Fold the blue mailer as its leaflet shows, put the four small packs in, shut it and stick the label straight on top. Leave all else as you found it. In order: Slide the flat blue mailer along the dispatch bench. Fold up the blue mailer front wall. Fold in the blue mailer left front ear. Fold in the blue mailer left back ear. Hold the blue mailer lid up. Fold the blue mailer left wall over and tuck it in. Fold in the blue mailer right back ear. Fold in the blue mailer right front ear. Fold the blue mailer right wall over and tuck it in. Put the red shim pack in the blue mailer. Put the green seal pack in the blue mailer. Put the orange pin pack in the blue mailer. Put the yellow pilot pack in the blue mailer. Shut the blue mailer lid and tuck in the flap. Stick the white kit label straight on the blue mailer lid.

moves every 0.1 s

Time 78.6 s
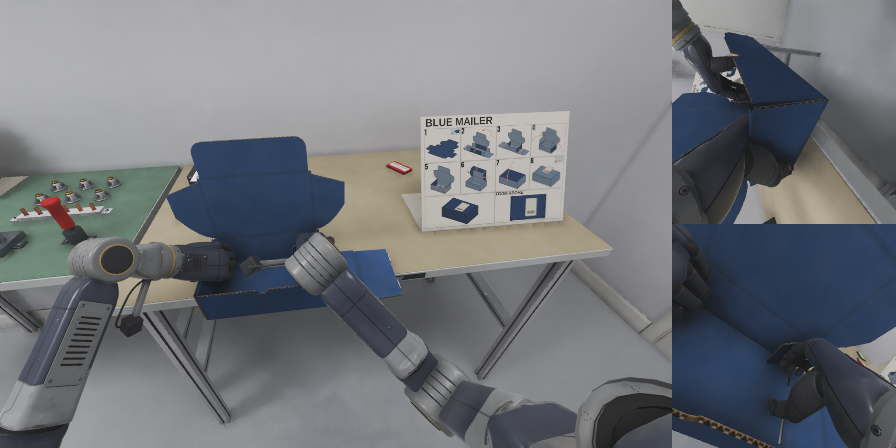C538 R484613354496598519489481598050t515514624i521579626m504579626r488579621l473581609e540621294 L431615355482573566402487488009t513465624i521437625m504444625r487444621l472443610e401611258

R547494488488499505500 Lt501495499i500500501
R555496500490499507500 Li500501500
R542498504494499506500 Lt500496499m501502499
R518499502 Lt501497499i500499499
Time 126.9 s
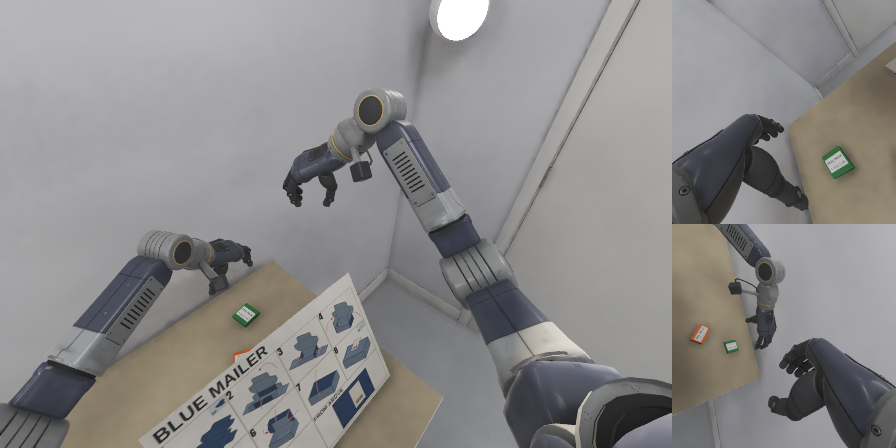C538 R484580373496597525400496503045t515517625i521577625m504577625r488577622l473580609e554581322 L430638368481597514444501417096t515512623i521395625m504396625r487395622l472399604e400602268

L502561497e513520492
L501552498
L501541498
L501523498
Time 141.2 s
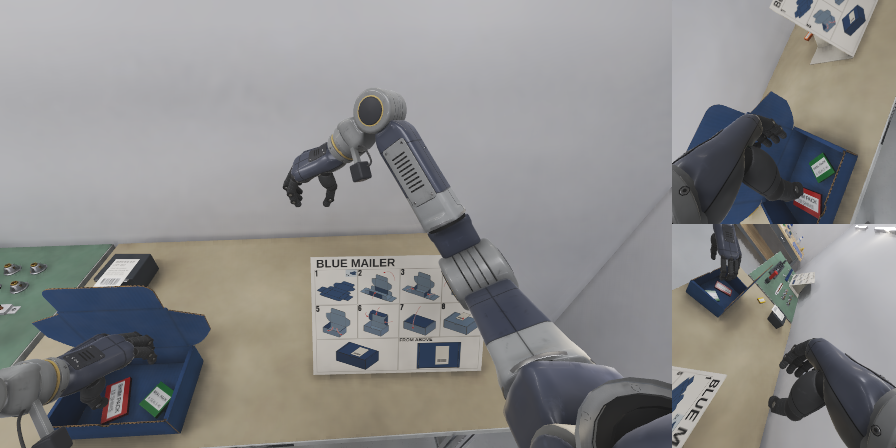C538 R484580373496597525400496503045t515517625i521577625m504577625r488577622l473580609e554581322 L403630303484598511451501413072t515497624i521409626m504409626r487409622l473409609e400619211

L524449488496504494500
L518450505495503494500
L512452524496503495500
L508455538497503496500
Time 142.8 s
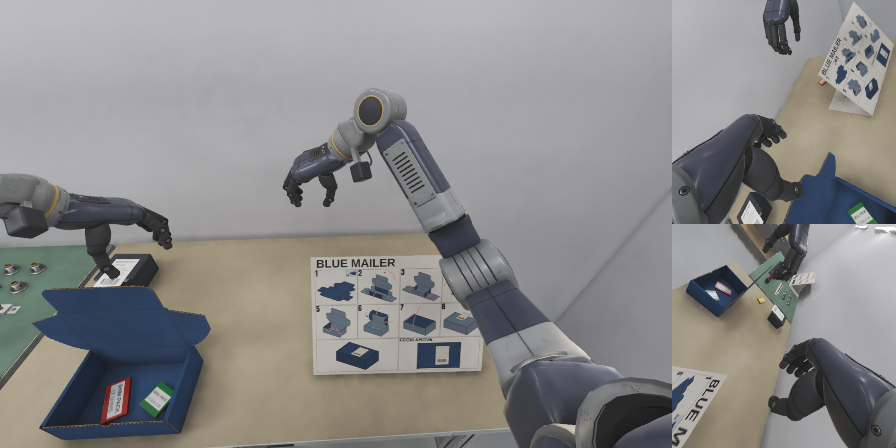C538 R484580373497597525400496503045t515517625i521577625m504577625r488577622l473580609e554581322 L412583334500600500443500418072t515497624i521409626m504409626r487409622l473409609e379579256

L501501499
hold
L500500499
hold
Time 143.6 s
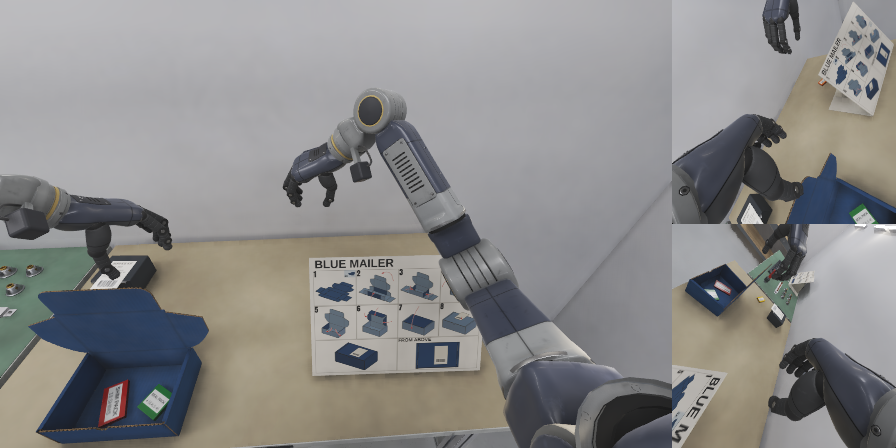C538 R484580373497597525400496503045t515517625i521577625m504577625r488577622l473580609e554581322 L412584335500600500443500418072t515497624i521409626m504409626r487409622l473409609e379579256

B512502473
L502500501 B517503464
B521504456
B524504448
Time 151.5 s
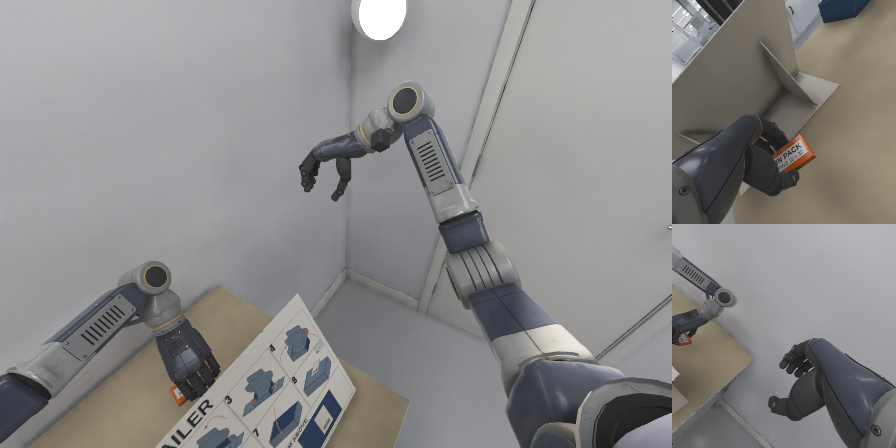C538 R490575377473596495408476532045t515517625i521577625m504577625r488577622l473580609e555582322 L423649311501600499430501572037t516480624i521427625m504429625r487430621l472431609e389593262

R516490508478516518500 L513447506499466500500t498486497r500502500e487491487
R515491508478516518500 L513452507500465499500t498486497i500506499m500505499r500502500e489495486
R515492507477516517500 L513455506500465500500e490497485
R515491507477516517500 L512457506500465500500e490496486
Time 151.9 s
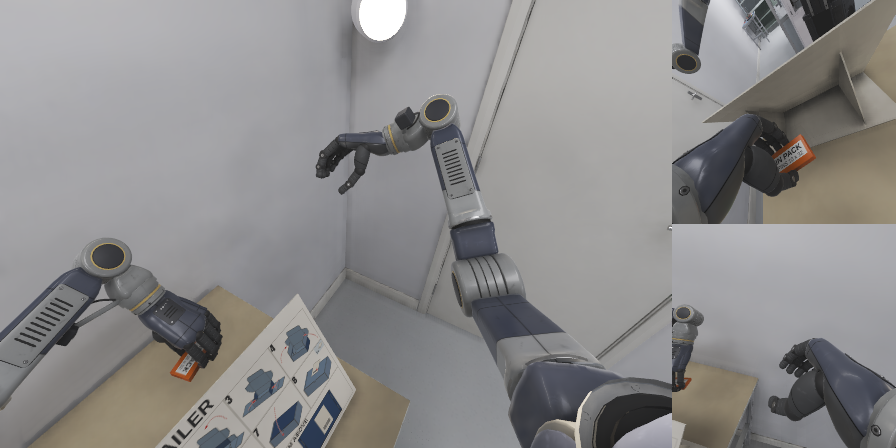C538 R495571379449582476424470558045t515517625i521577625m504577625r488577622l473580609e558586320 L428631314501600499406501533037t515480624i521428626m504428626r487429622l472431609e383591255

R515492506477516517500 L512458506500465500500e491495487
R516492506477516518500 L512458505500465500500e492493489
R516492506477516518500 L512458505500465500500e494495492
R515492506477516517500 L512458506500465500500
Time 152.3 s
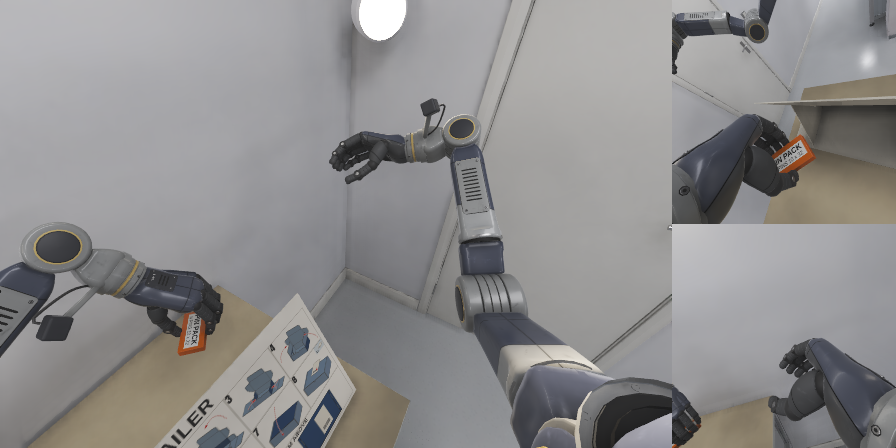C538 R501566383422554467449479584045t515517625i521577625m504577625r488577622l473580609e560593316 L433612318500600500402500481037t515480624i521428626m504428626r487429622l472431609e379588249

R515491505478516517500 L513457506500465500500
R514491504480515516500 L513455506500465500500
R512493504482512514500 L513455506500466500500
R507496502489507508500 L512457506500470500500
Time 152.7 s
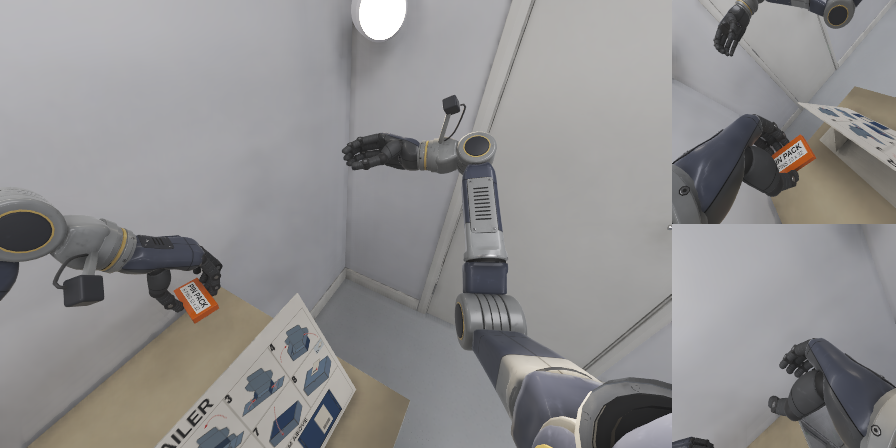C538 R506562386406524474472498596045t515517625i521577625m504577625r488577622l473580609e560600312 L438593321500600500425500434037t515480624i521428626m504428626r487429622l472431609e376578251

R503498500 L511463505500476500500e497466512
L507479502500486499500
R500499498500500500500 L502493499
hold
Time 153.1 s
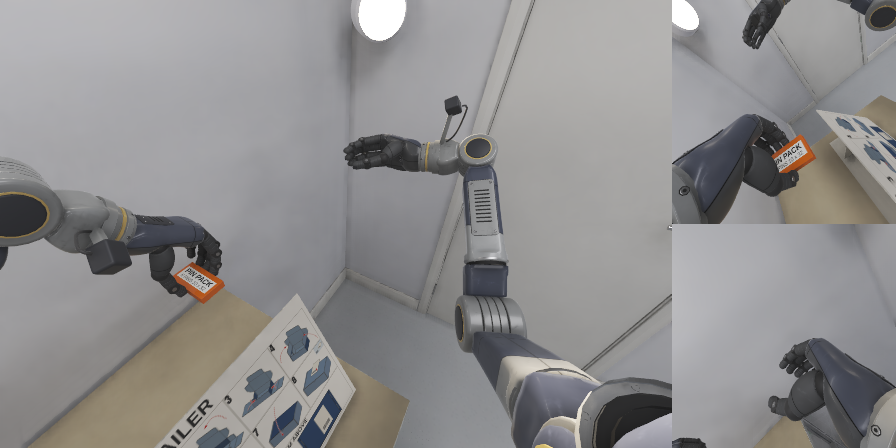C538 R507562386405521475475501597045t515517625i521577625m504577625r488577622l473580609e560601312 L441583322500600500442500418037t515480624i521428626m504428626r487429622l472431609e376569255

hold
hold
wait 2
L500500499
hold
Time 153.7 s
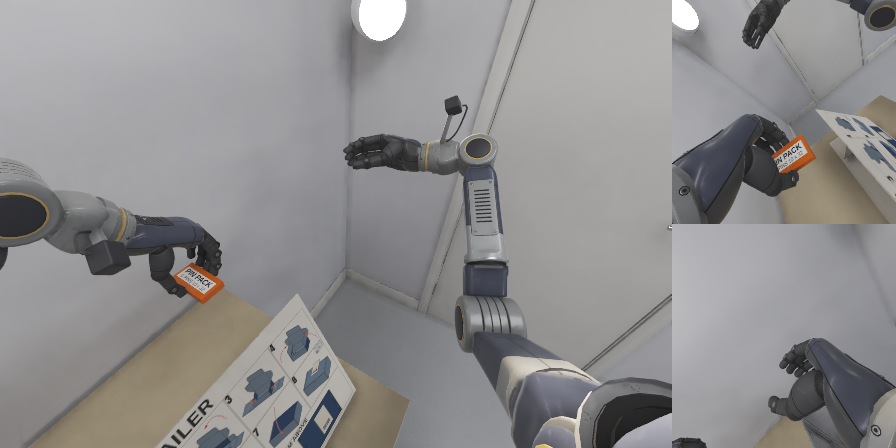C538 R507561386405521475475500597045t515517625i521577625m504577625r488577622l473580609e560601312 L441584322500600500442500419037t515480624i521428626m504428626r487429622l472431609e376570254

hold
hold
hold
B497502503
B491505508
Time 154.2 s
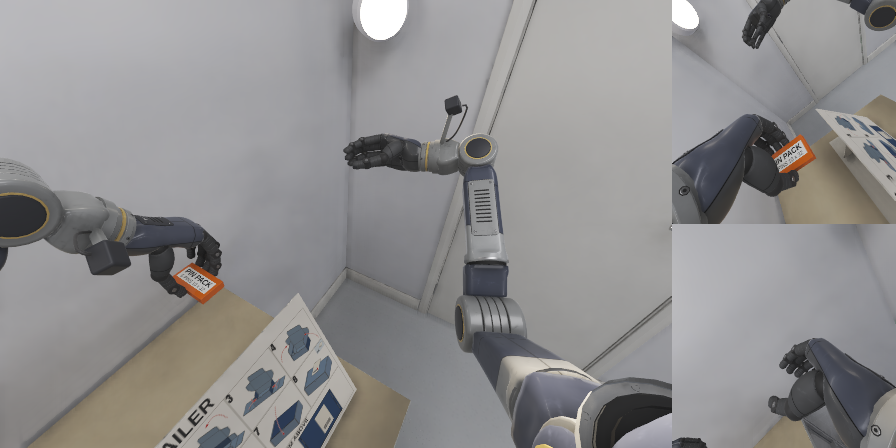C539 R507562386405520475475501597045t515517625i521577625m504577625r488577622l473580609e560601311 L441584322500600500442500418037t515480624i521428626m504428626r487429622l472431609e376570254

B484509513
L498498494500500500500 B478513518
B472517524
B467520529
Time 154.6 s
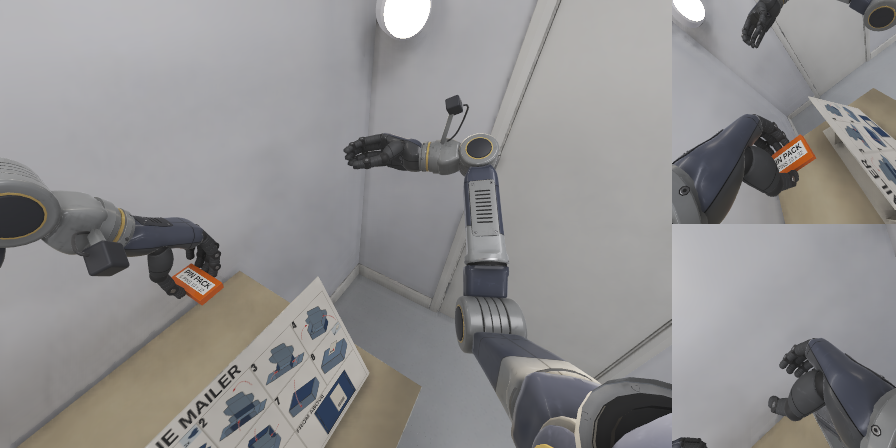C539 R507561385405521475475500597045t515517625i521577625m504577625r488577622l473580609e562601312 L441584322500600500442500419037t515480624i521428626m504428626r487429622l472431609e376569257

B461523533
B456525537
R500499498 B452527541
B448529544
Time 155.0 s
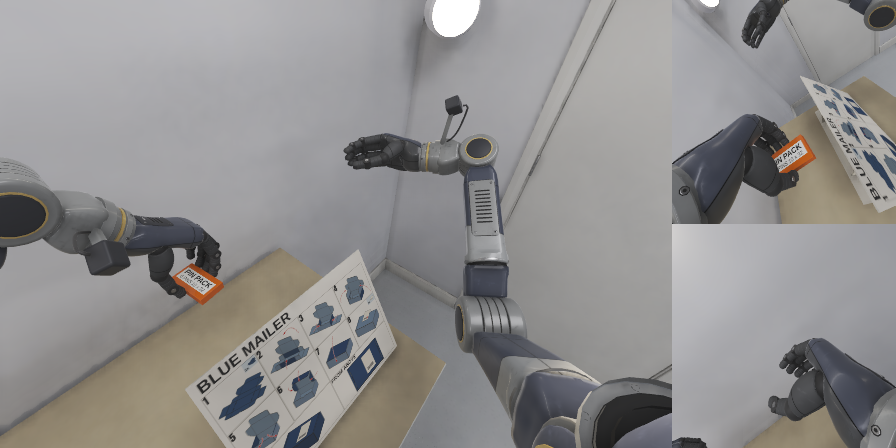C539 R507562385405521475475501597045t515517625i521577625m504577625r488577622l473580609e563601313 L441584322500600500442500419037t515480624i521428626m504428626r487429622l472431609e377569259

B445531547
B442532549
B440534551
B439534552
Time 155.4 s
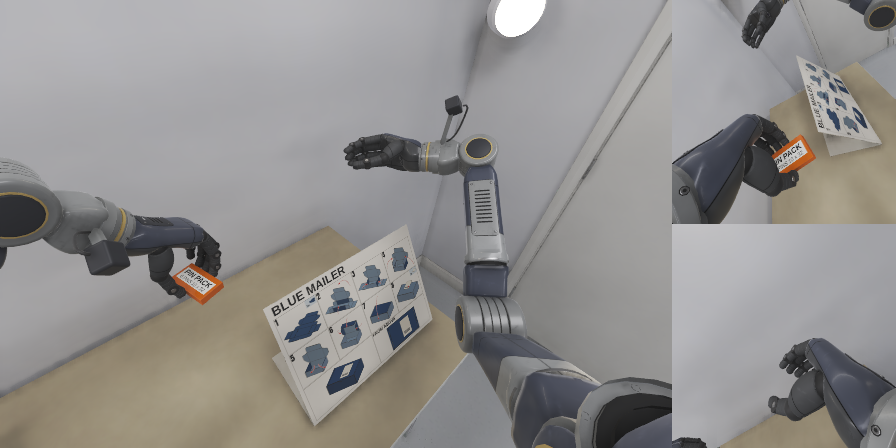C538 R507562386405521475475501597045t515517625i521577625m504577625r488577622l473580609e560601311 L441584322500600500442500419037t515480624i521428626m504428626r487429622l472431609e376570254

B438534552
B438534552
B439534552
B441533551
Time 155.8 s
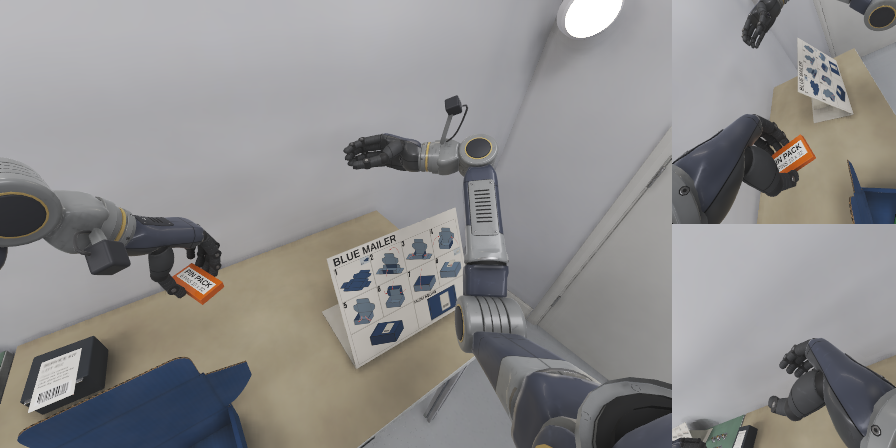C538 R507561386405521475475500597045t515517625i521577625m504577625r488577622l473580609e563601314 L441584322500600500442500419037t515480624i521428626m504428626r487429622l472431609e378570261

B443532548
B446531546
B449529543
B453526540
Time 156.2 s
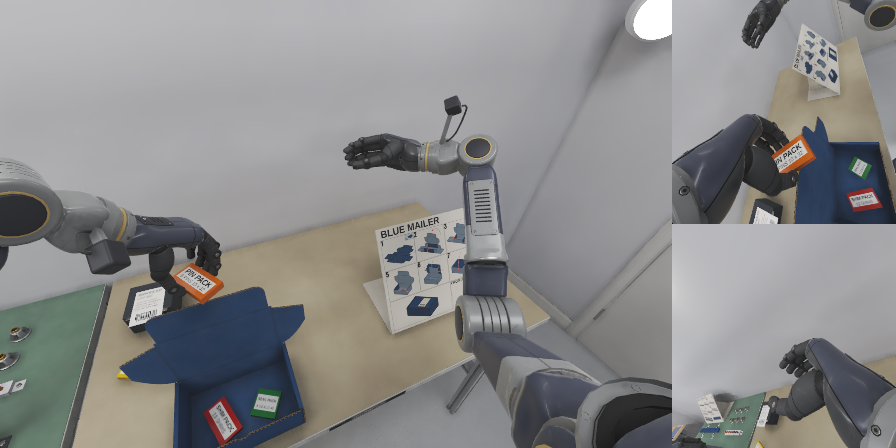C538 R507561386405521475475500597045t515517625i521577625m504577625r488577622l473580609e563601314 L441584323500600500442500419037t515480624i521428626m504428626r487429622l472431609e378570260

B458524536
L503499500500500501500 B463521532
B469518527
B475515522
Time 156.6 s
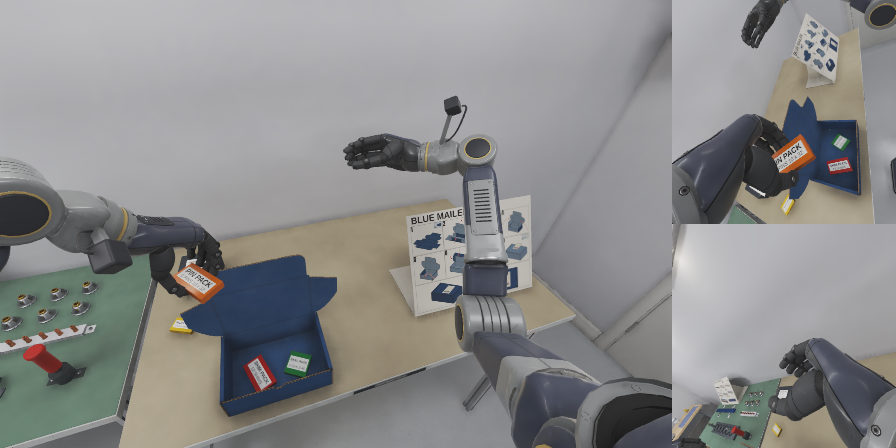C538 R507561386405521475475500597045t515517625i521577625m504577625r488577622l473580609e562601314 L441584323500600500442500418037t515480624i521428626m504428626r487429622l472431609e377570258

B481512516
B487508511
Lm501506498r500503499 B493504506
hold
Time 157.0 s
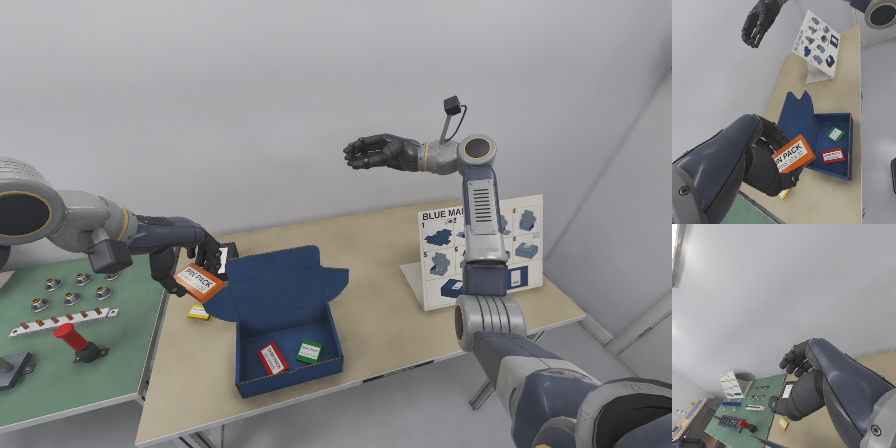C538 R507561386405521475475500597045t515517625i521577625m504577625r488577622l473580609e561601313 L441584323500600500442500418037t515480624i521428626m504428626r487429622l472431609e376570256

hold
hold
hold
hold
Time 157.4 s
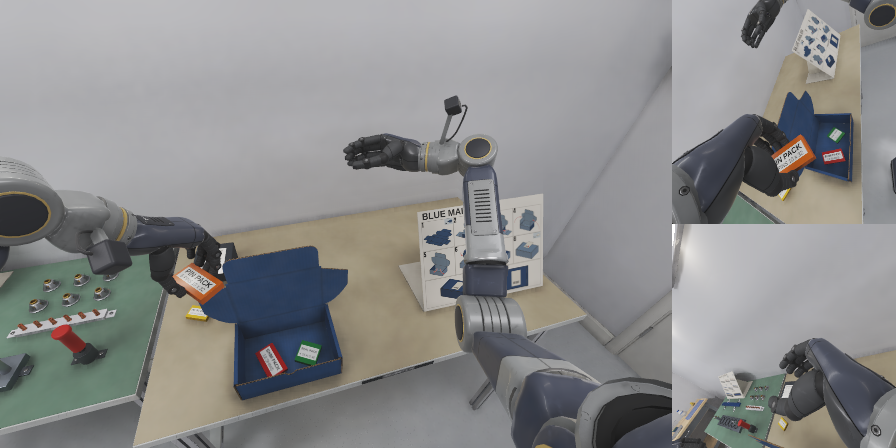C538 R507562386405521475475501597045t515517625i521577625m504577625r488577622l473580609e560601311 L441584322500600500442499419037t515480624i521428626m505428625r487429622l472431609e376569254

hold
hold
hold
hold
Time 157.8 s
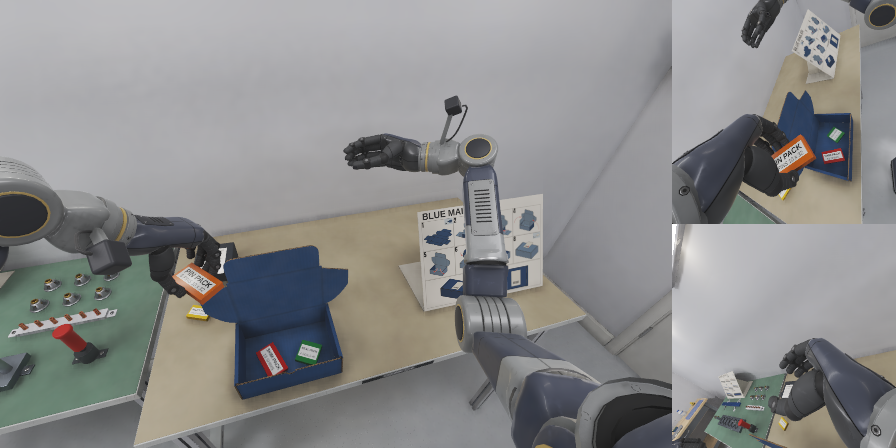C538 R507562386405521475475501597045t515517625i521577625m504577625r488577622l473580609e560601312 L441584322500600500442500418037t515480624i521428626m505428625r487429622l472431609e376569255

R501500499 L501500499
R500504498e500504501 L500503498e500505501
R500509498e500509501 L500508498e500510501
R500513498e499514501 L500513498e501514501
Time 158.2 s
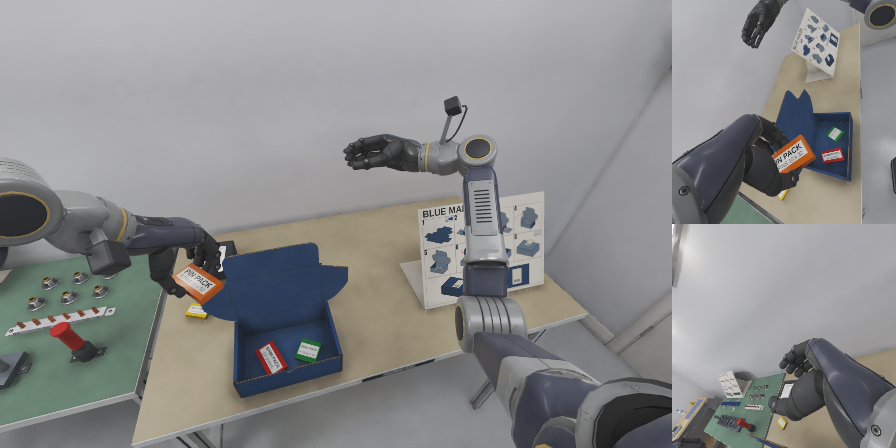C538 R507562386405521475475500597045t515517625i521577625m504577625r488577622l473580609e560600312 L441584322500600500442500419037t515480624i521428626m505428625r487429622l472431609e376569255

R500517499e499517501 L500518499e501518501
R500522499e499521500 L500522499e501522501
R500526498e499523499 L500525499e501525500
R501523498e499522499 L501523499e501523500
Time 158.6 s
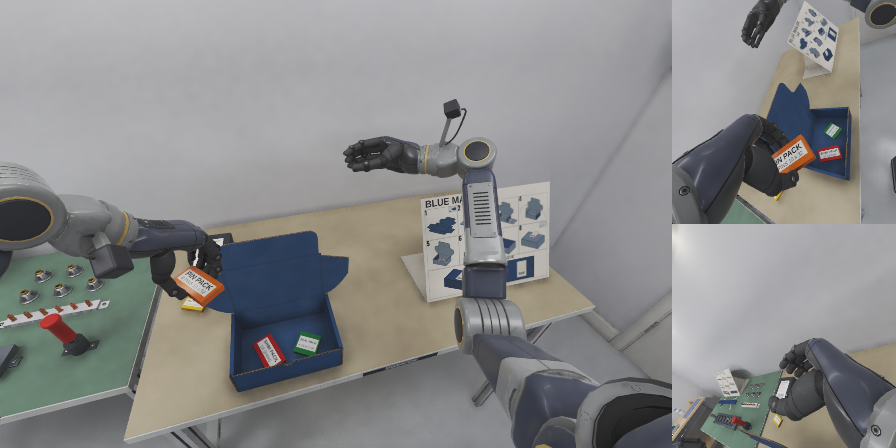C538 R507563386405521475475501597045t515517625i521577625m504577625r488577622l473580609e560600311 L441585322500600500442499418037t515480624i521428626m505428625r487429622l472431609e376569254

R501519498e500519501 L501519498e500520501
R500520498e500520501 L500520498e500521501
R500521499e499521501 L500521499e501522501
R500521499e499520501 L500521499e501522501
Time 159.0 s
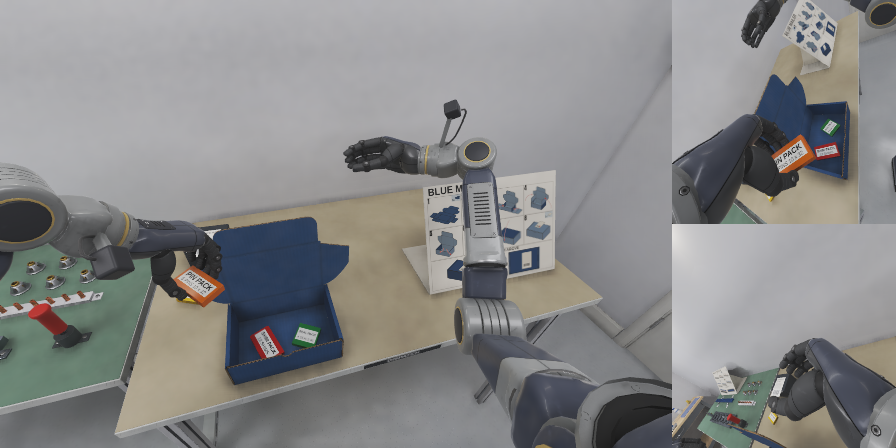C538 R507563386405521475475500597045t515517625i521577625m504577625r488577622l473580609e560600311 L441585322500600500442500418037t515480624i521428626m505428625r487429622l472431609e376569254

R500519499e500519501 L500519499e501520501
R500520498e500519501 L501519499e500520501
R501519498e500519501 L501518499e501519501
R501519498e499519501 L500519498e501520501
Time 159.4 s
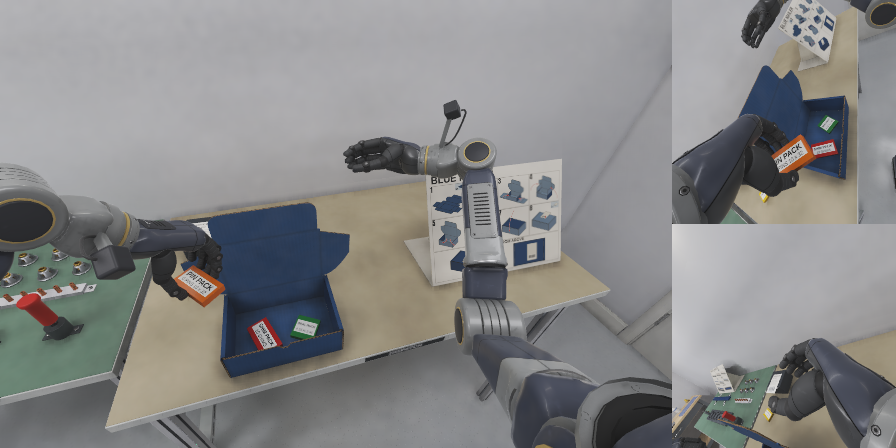C538 R507563386405521475475500597045t515517625i521577625m504577625r488577622l473580609e560601311 L441585322500600500442500419037t515480624i521428626m505428625r487429622l472431609e376569254

R500518499e499519501 L500518498e500520501
R499519499e500519501 L500519499e501520501
R500519499e500519501 L500519499e501520501
R501519499e500519501 L501519499e501520501
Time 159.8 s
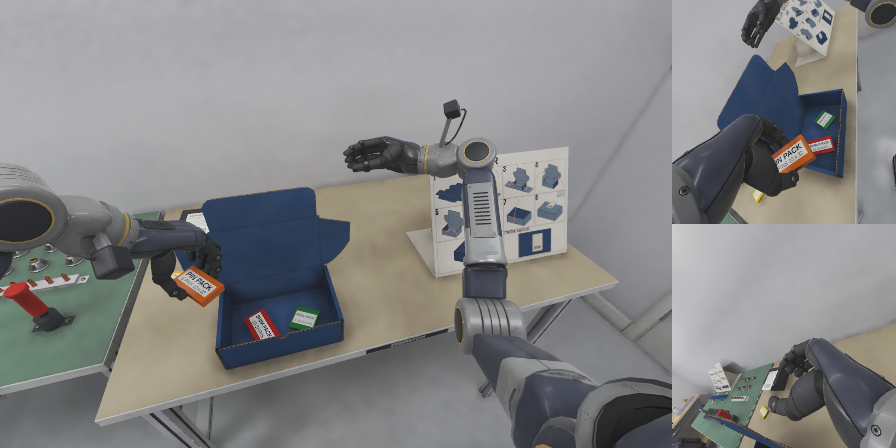C538 R507563386405521475475500597045t515517625i521577625m504577625r488577622l473580609e560601311 L441585322500600500442500419037t515480624i521428626m505428625r487429622l472431609e376571254

R501520498e499520500 L501520499e501521501
R500519498e499519500 L500519499e500520501
R500518499e500518501 L500518498e500519501
R500518499e500519501 L500518499e500519501
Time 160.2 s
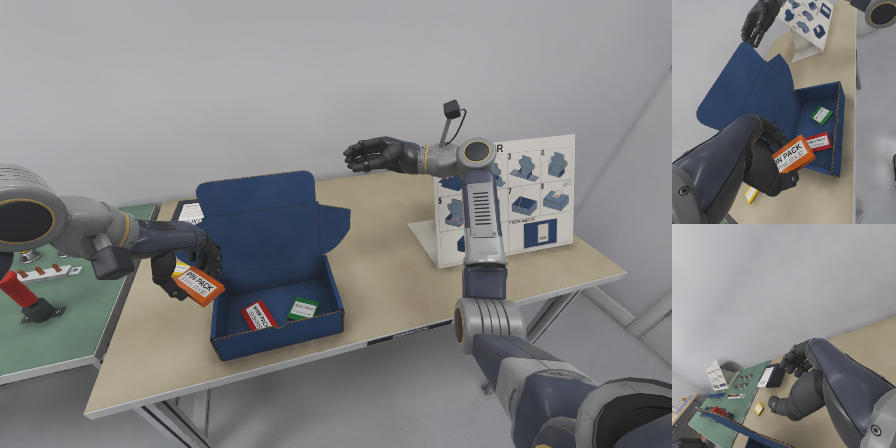C538 R507563386405521475475500597045t515517625i521577625m504577625r488577622l473580609e560600311 L441585322500600500442500419037t515480624i521428626m505428625r487429622l472431609e376569254

R500520499e500520501 L500519499e500520501
R500518499e500519501 L500517499e501519502
R501514499e500516503 L500513499e501516503
R501509498e500511502 L501509499e501511502
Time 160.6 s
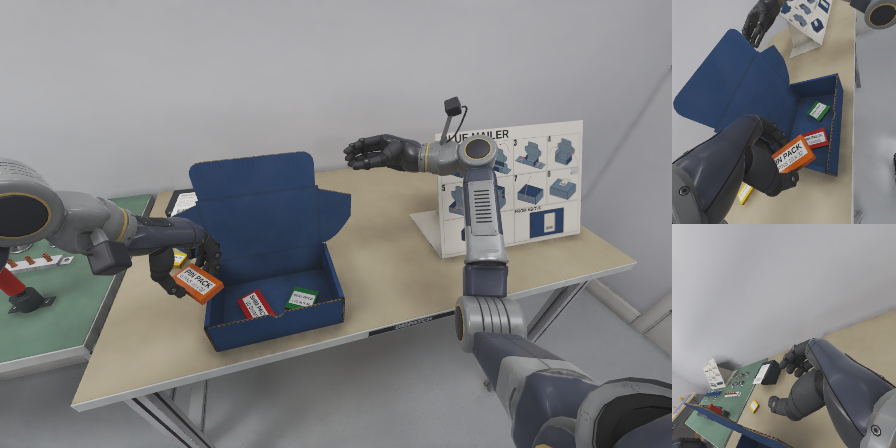C538 R507562386405521475475501597045t515517625i521577625m504577625r488577622l473580609e560600312 L441584322500600500442500419037t515480624i521428626m505428625r487429622l472431609e376569255

Re499505501
hold
L500500498
hold
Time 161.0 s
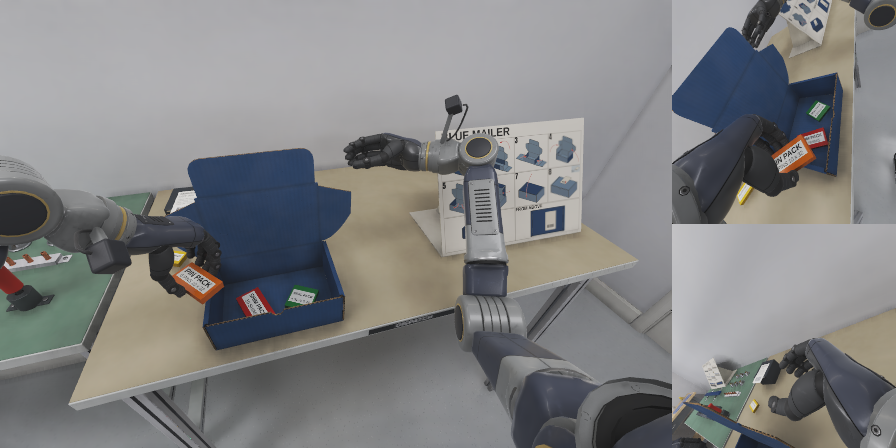C538 R507561386405521475475500597045t515517625i521577625m504577625r488577622l473580609e560601312 L441584322500600500442500419037t515480624i521428626m505428625r487429622l472431609e376569255

L500500499
Lt500485497r501503499
R500500499 L512502504
L528506511
L541509518
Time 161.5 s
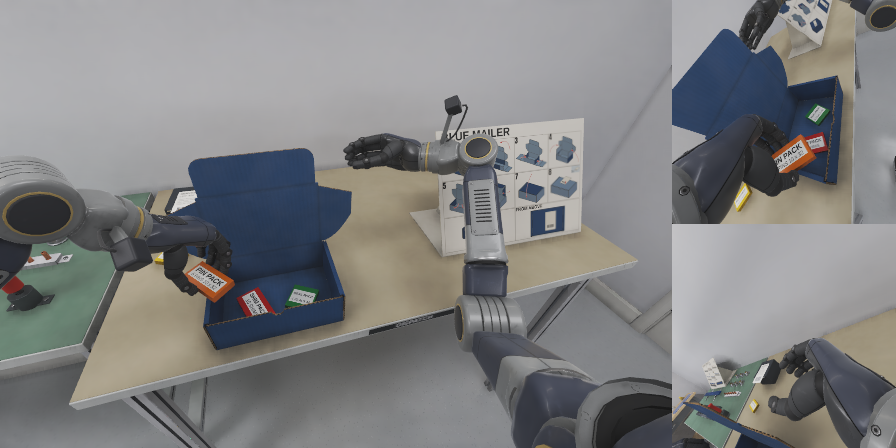C538 R507561386405521475475500597045t515517625i521577625m504577625r488577622l473580609e560601312 L447585325500600500442500419037t515480624i521428626m505429625r488429621l472431609e378569260

L548511521e524494538
L550512521e525493536
L549512520
L544510518
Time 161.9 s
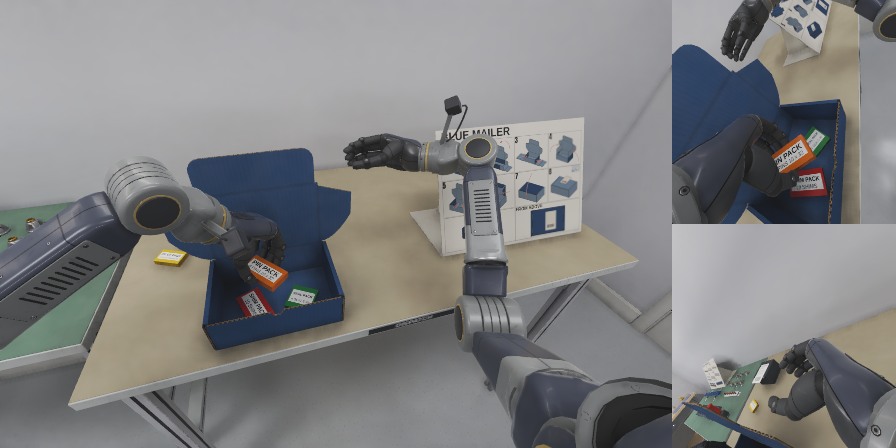C538 R507562386405521475475501597045t515517625i521577625m504577625r488577622l473580609e560601312 L468590334499600499442499419037t515480624i521428626m505429625r488429621l472431609e390566276

L537508515
L523505509
L509501502
hold
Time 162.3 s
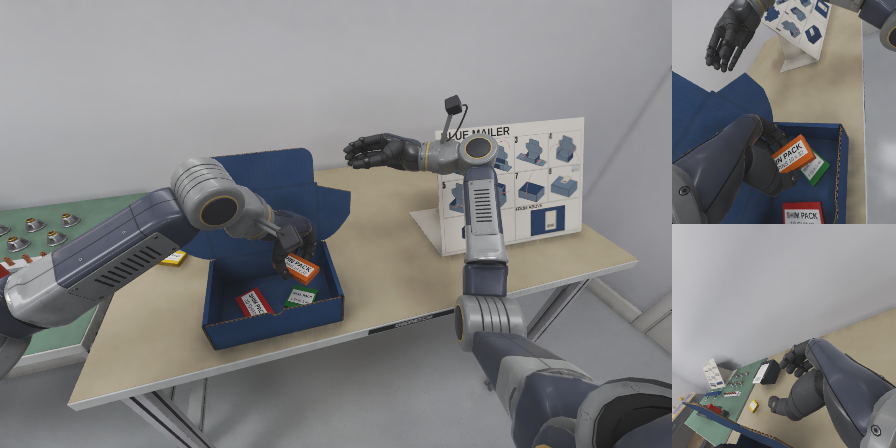C538 R507561386405521475475501597045t515517625i521577625m504577625r488577622l473580609e559601312 L478593339499600499442499419037t515480624i521428626m505429625r488429621l472431609e397566283

hold
hold
hold
hold
L499499500
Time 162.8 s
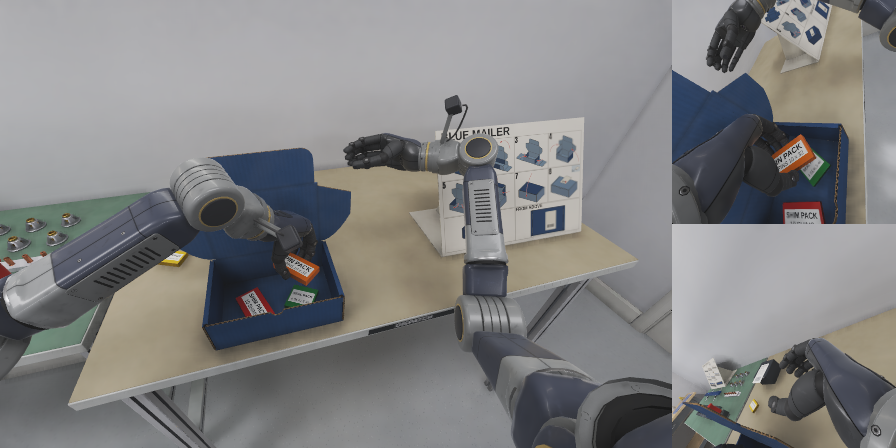C538 R507561386405521475475500597045t515517625i521577625m504577625r488577622l473580609e560601312 L478593339500600500442499419037t515480624i521428626m505429625r488429621l472431609e397566283

hold
hold
L500516498e497506497
L500532498
